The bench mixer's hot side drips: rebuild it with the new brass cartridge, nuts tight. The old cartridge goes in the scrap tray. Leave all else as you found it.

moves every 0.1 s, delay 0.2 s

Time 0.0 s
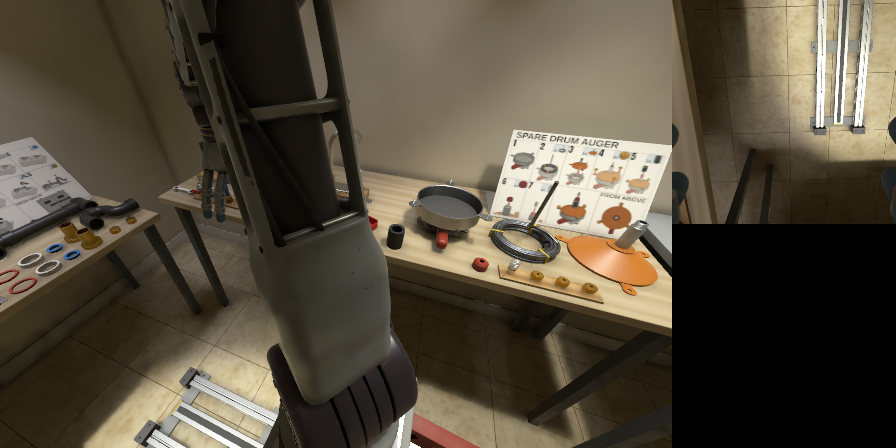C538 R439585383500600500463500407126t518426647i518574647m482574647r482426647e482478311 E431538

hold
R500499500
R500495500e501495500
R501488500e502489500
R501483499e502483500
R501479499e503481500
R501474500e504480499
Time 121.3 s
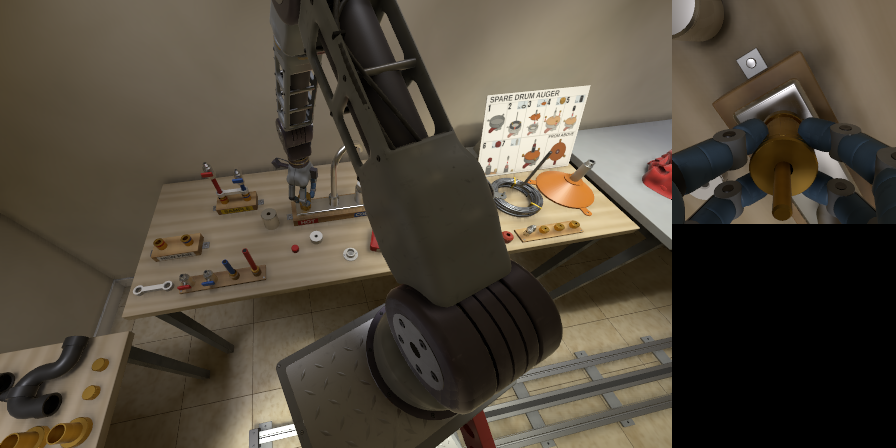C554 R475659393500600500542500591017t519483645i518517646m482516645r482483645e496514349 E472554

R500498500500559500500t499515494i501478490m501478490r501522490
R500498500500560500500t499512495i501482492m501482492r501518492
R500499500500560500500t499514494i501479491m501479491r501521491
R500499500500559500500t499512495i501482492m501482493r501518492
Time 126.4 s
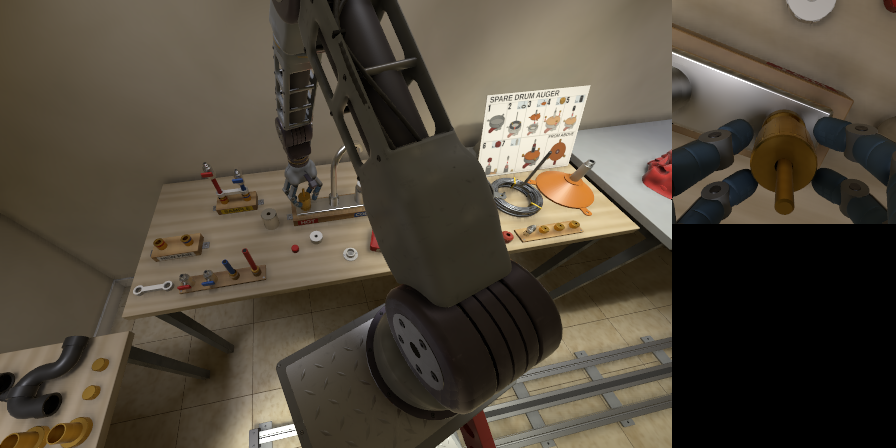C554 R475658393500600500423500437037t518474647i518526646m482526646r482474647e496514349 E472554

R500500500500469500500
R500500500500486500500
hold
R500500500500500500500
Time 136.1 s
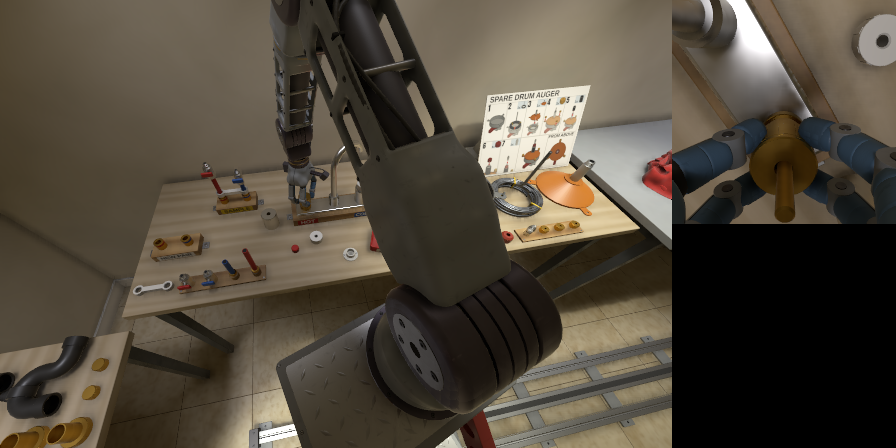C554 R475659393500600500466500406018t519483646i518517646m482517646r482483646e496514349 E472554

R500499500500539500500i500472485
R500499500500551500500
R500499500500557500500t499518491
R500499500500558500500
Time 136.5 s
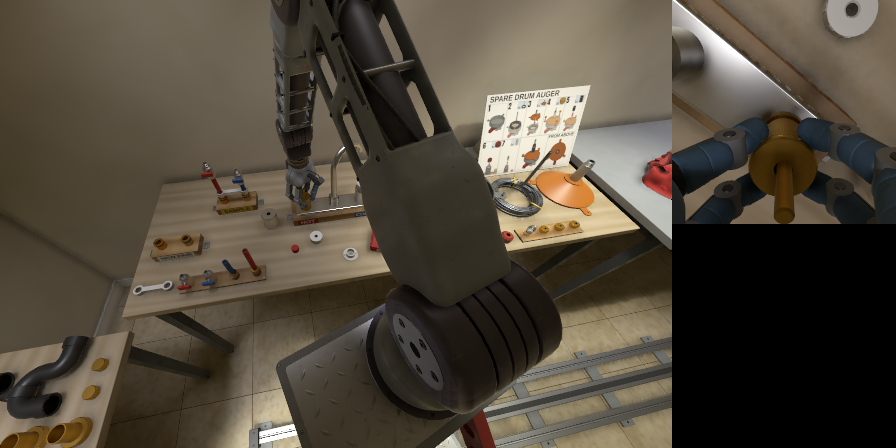C554 R475659393500600500430500428017t520484645i518516645m482516645r482483645e495514349 E472554

R500499500500557500500t499521489i500468482m500469483r500531483
R500499500500557500500t499524487i500465478m500466479r500535479
R500499500500558500500t499523488i500466480m500467481r500534481
R500499500500558500500t499519491i500470484m500472485r500529485
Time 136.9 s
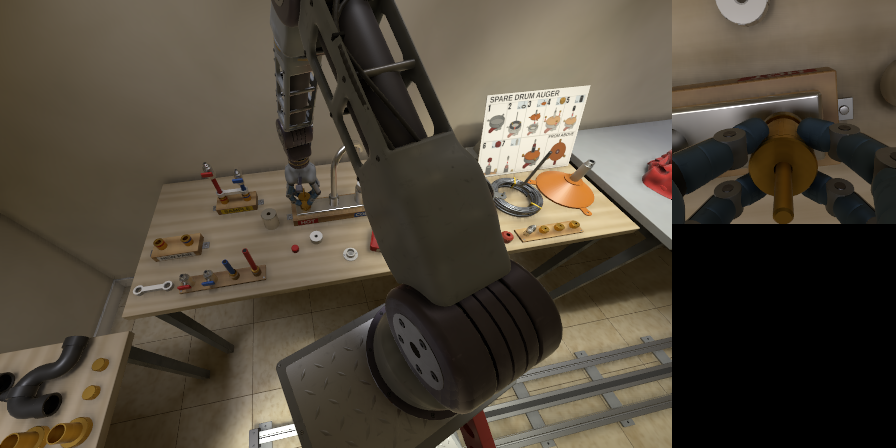C554 R475659393500600500400500503016t519484645i518516645m482516645r482483645e496514349 E472554

R500498500500558500500t499522489i500467481m500468482r500533481
R500498500500558500500t499525486i500463477m501464478r501537477
R500499499500558500500t499526485i501461475m501462476r501538476
R500498499500557500500
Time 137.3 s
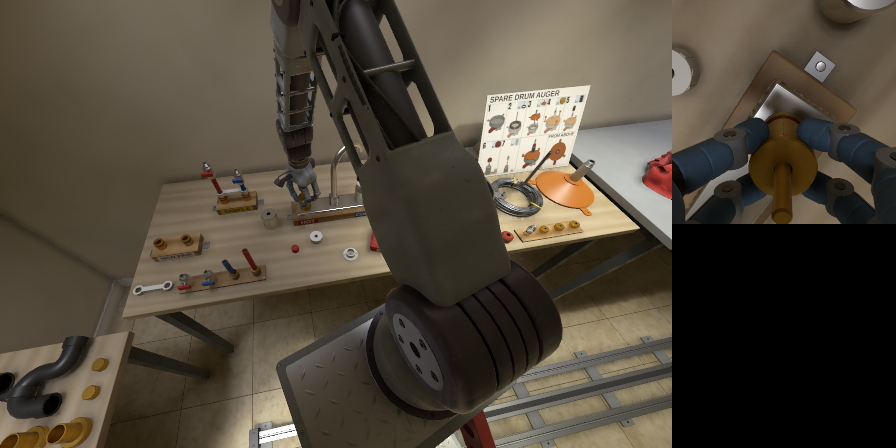C554 R475659393500600500436500577016t520484645i518516645m482516645r482483645e496514349 E472554

R500498500500557500500t498526486i501461475m501463476r501538476
R500498500500558500500i501461475m501462476r501538476
R499498500500558500500
R499498500500555500500
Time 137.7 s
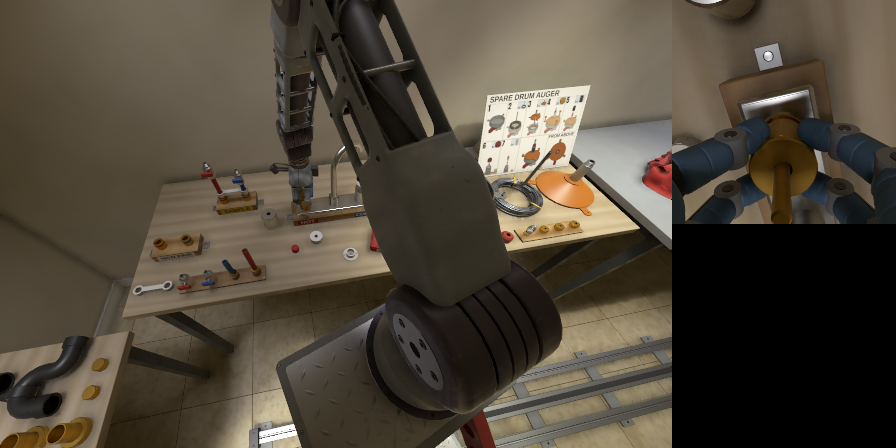C554 R475659393500600500524500597016t519484645i518516645m482516645r482484645e496515349 E472554

R499498500500543500500t499523488i501465479m501466479r501535479
R500498500500530500500t499525486i501461475m501462476r501538476
R500498500500523500500i501461475m501462476r501538476
R499498500500522500500i501461475m501462476r501538476
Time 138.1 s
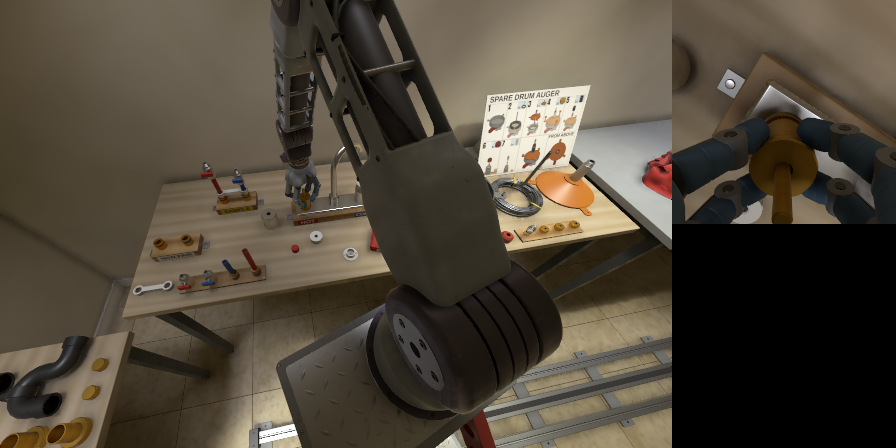C554 R475660393500600500574500567016t519484645i518516645m482516645r482484645e495515349 E472554

R499498500500522500500i501462476m501462476r501538476
R499498500500522500500
R500498500500522500500
R500498500500522500500t498525486i501462476m501462476r501538476
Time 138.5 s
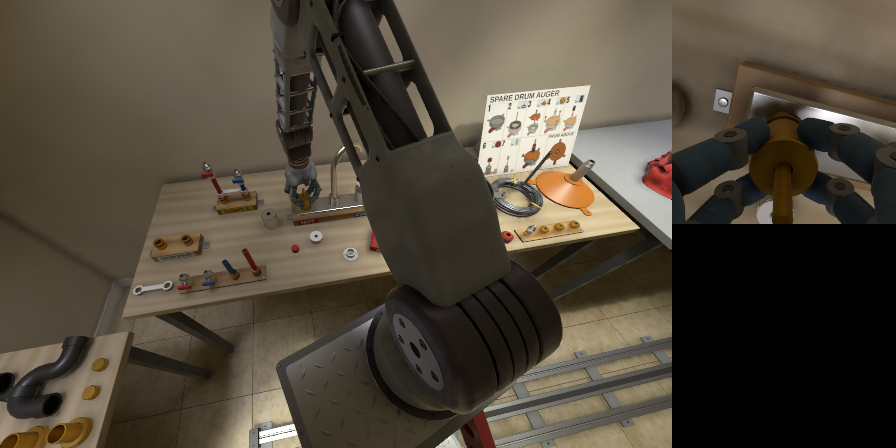C554 R475660393500600500591500541015t520484645i518516645m482516645r482484645e495515349 E472554

R499498500500523500500i501462476m501462476r501538476
R499498500500522500500i501462476m501462476r501538476
R499498500500515500500i501462476m501462476r501538476
Rt499526486i501462476m501462476r501538476
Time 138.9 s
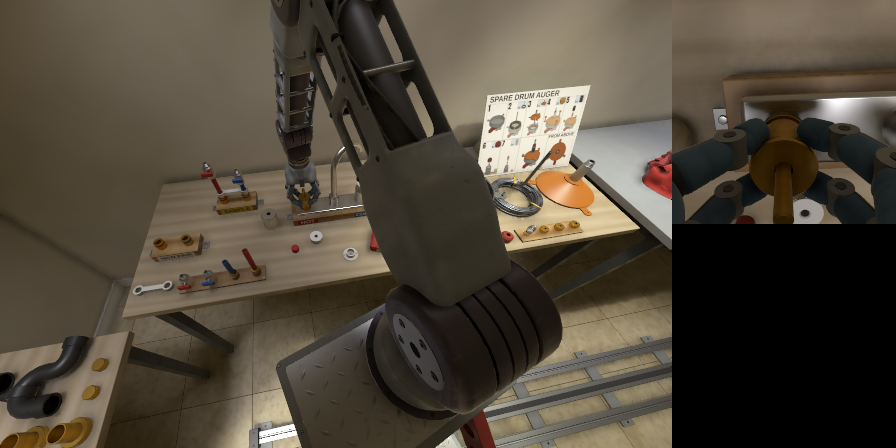C554 R475660393500600500599500512016t519484645i518516645m482516645r482484645e495515349 E472554

Ri501461476m501462476r501538476
Ri501461476m501462476r501538476
Rt499520490i501469483m501469483r501530483
Rt500507497i500489496m500489496r500511496
Rt500499500i500500501m500500501r500499500
R500498500500502500500i500501500m500501500
Rr500499500
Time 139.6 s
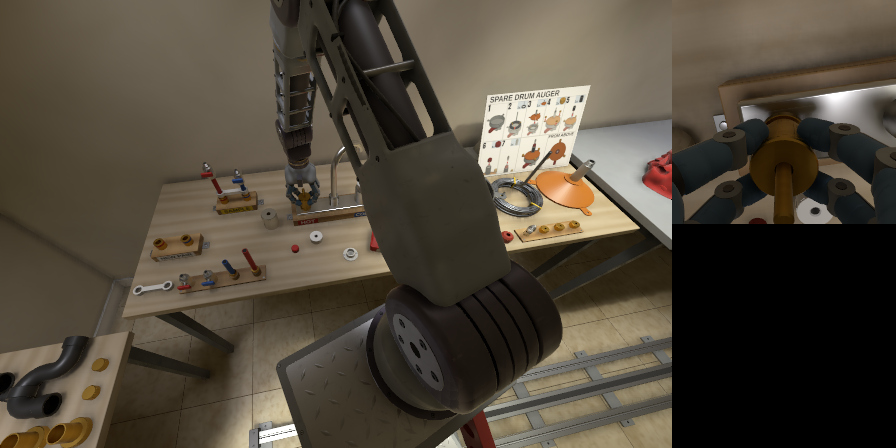C554 R475659393500600500600500505017t519483645i518516645m482517645r482484645e495515349 E472554

Rt500499500i500500499m500499499r500500499
R500498500500499500500t500498500i500502499m500501499r500498500
R500486500500490500500t500492500i500508499m500506499r500492500
R500472499500480500500t499487501i500513500m500512500r500487501
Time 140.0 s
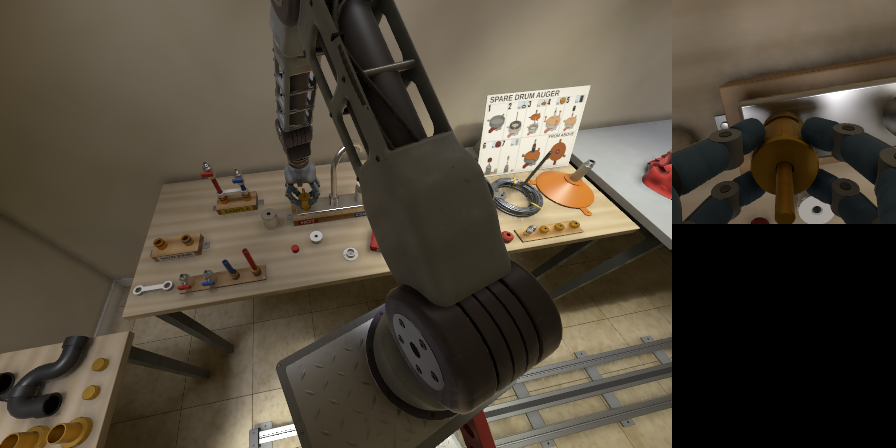C554 R475659393500600500600500504023t519481645i518519646m482520646r482480646e495514349 E472554

R500460499500468500500t499486501i500516500m500517500r500484500
R498457499500459500500i500511501m500512501r500489501
R492464497500454500500i500505500m500505500r500495500
R483477494499453500500
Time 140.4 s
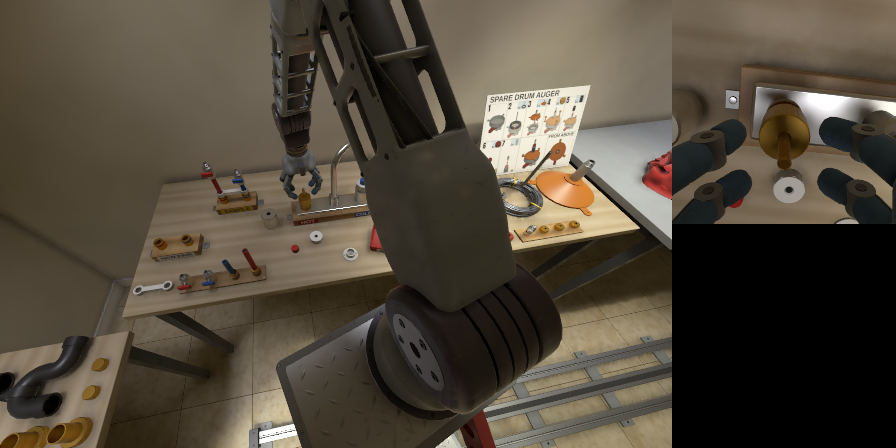C554 R475646393500600500592500538049t518468646i518532646m482533646r482468646e498507345 E472554

R471491490499453500500m500499500
R462501486500453500500
R459512485500453500500
R460521486500455500500
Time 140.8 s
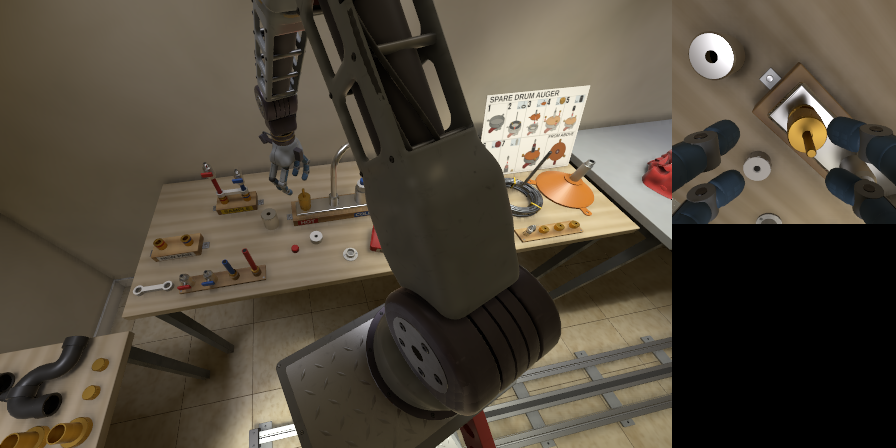C554 R466638390500600500548500588054t518465646i518535646m482535646r482465646e496501338 E472554

R464531488499463500500
R468537489500473500500
R478538492500486501500
R488531495500495501500
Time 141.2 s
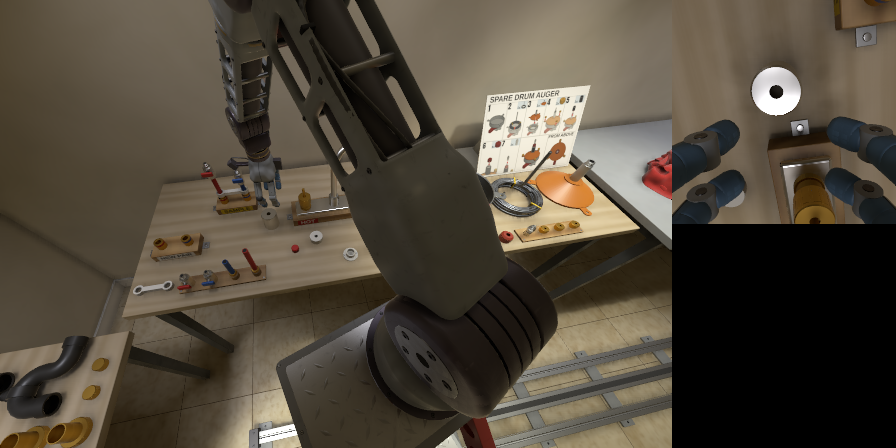C554 R450648384501600500490500600054t518465646i518535646m482535646r482465646e485508338 E472554

R496518499
R498506500
hold
hold
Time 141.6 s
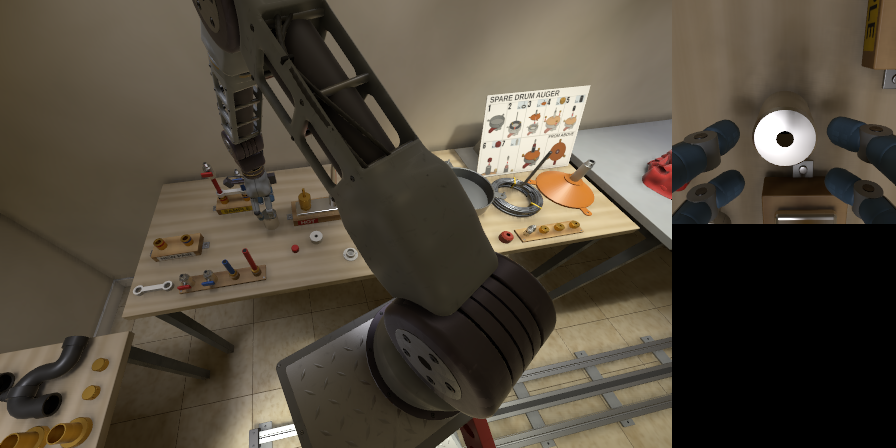C554 R445659383500600500482500598054t518465646i518535646m482535646r482465646e478518340 E472554

R501511500
R501522500
R500526500
R500521500
R500512500
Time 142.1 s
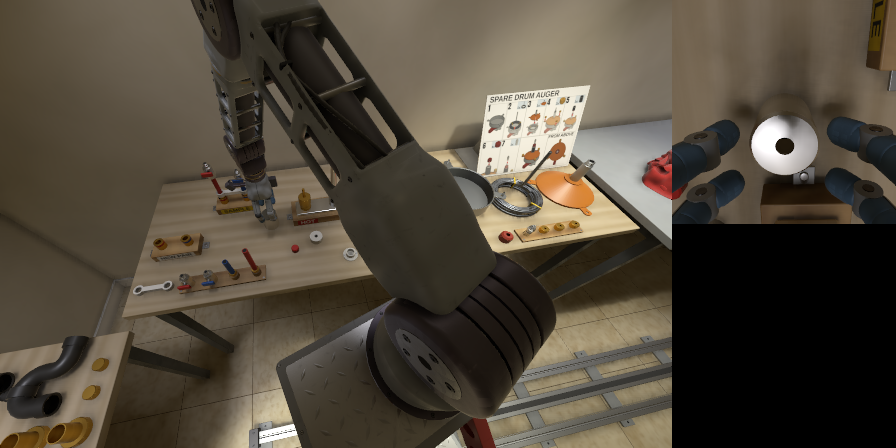C554 R445664383500600500482500598054t518465646i518535646m482535646r482465646e477521342 E472554

R500504500
hold
hold
Rt500503500i500497500m500497500r500503500
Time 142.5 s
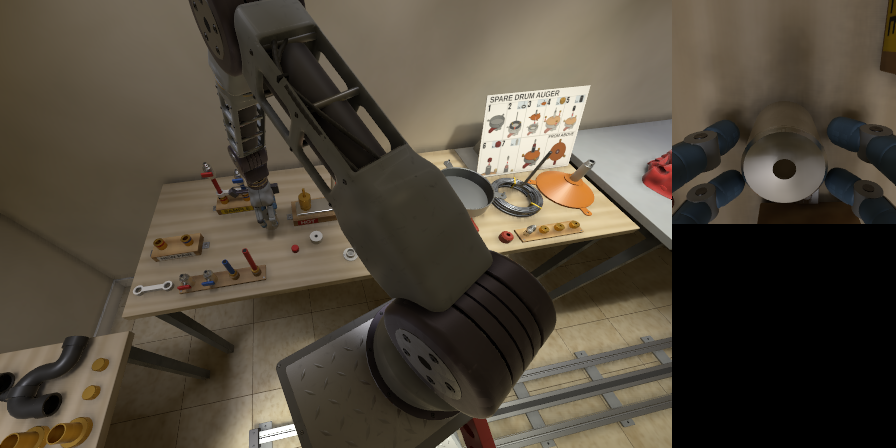C554 R445669383500600500482500598054t518465646i518535646m482535646r482465646e475525344 E472554

Rt500505500i500496500m500495500r500505500
hold
R500500500500499500500t500505500i500496500m500495500r500505500
Rt500504500i500496500m500495500r500505500
Rt500505500i500496500r500505500
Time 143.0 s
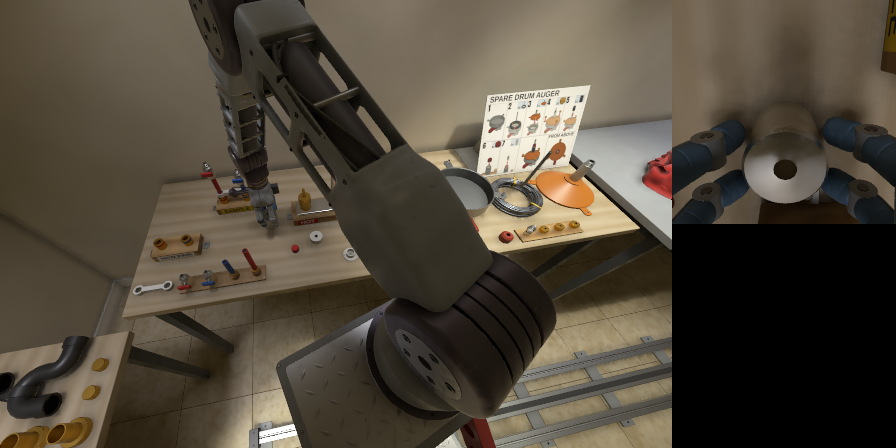C554 R445669383500600500482500598045t518470646i518531646m482530646r482470647e475525344 E472554

R500500500500499500500t500504500i500496500m500496500r500505500
Rt500504500i500496500m500495500r500505500
Rt500499500i500501500m500501500r500501500
R500498500t500505499i500493499m500493498r500507498
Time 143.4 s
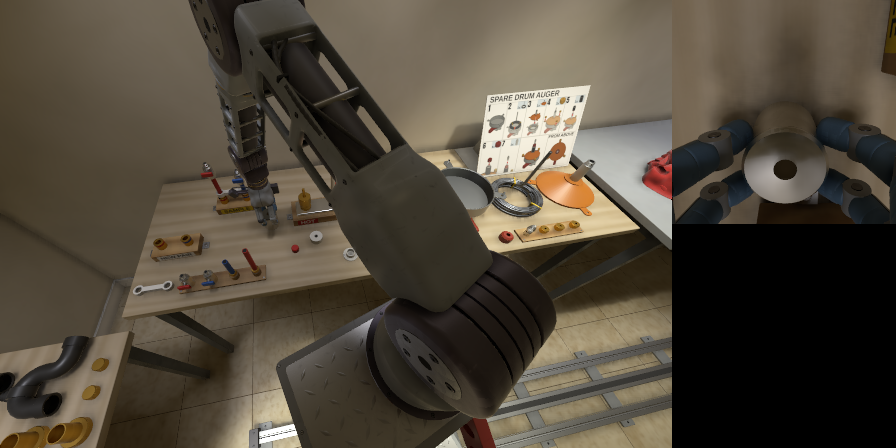C554 R445669383500600500480500598038t518474647i518528646m482527647r482474647e475525344 E472554

R500488500t500510497i500486497m500485496r500514496
R500475500t500515495i500479494m500479493r500520493
R501460500i500481494
R502450501m500481494
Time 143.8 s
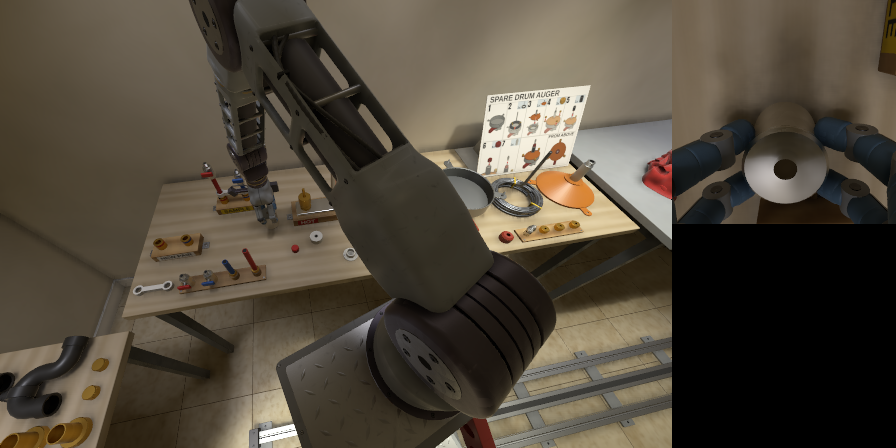C554 R445666383500600500480500598035t518475646i518526646m482526646r482476646e476524343 E472554

R507447503
R513450505
R523456507
R530461510500501499500
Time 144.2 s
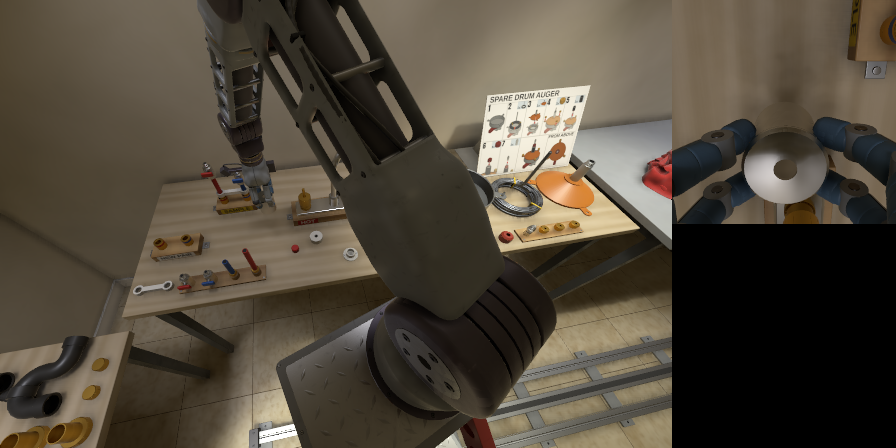C554 R448643384500600500480500598034t518476646i518526646m482525646r482476646e484506335 E472554

R537470513
R540479515
R542490515
R538500514500501500500
